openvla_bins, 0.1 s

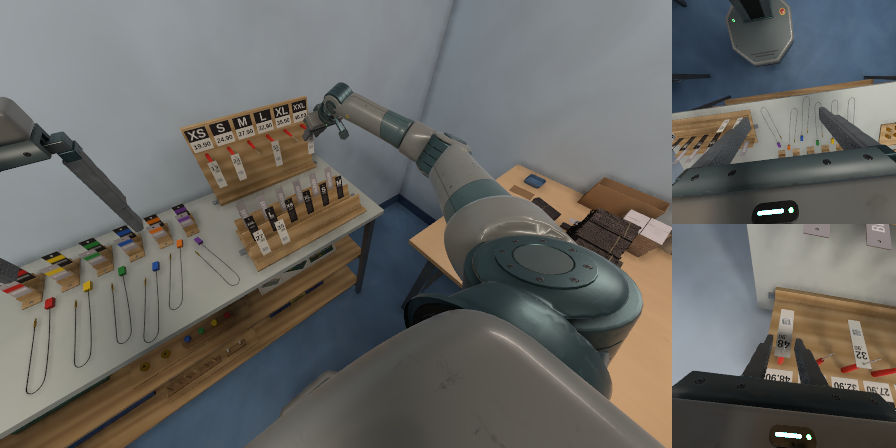R -100 -352 889, -42 4 91, -80 45 -39, 40. L -354 27 303, 0 66 75, -80 45 -39, 128. Base. Camera 619, 0 -66 -75

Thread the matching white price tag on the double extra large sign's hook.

128 128 128 128 128 128 81 128 128 128 128 128 128 255 128 128 128
